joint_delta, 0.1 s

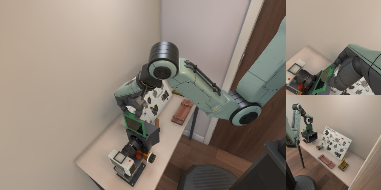R joints -96 13 123 -25 -105 28, 101 503 331, 1 0 -100, 59 80 1, 15, tips 20 33 148, 20 80 150, 8 54 76, -14 52 68. Torso joints 815. Base. Camera -256 440 704, 78 3 -63, -4 -99 -10

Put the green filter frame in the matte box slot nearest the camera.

R503492498506510505485t501515496i502485496m500500500r500500500 B500500500
